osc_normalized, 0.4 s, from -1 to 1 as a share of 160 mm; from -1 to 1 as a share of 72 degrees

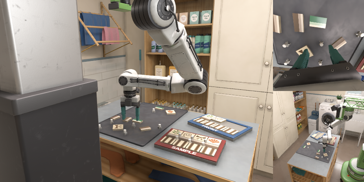R 571 275 63, 1 0 -100, 33 -94 0, 67. Base. Camera -271 -338 472, 80 55 -24, 56 -83 -2

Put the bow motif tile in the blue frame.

[-0.232, 0.294, -0.076, 0.001, -0.002, 0.206, -0.43, 0.000, 0.000, 0.000]
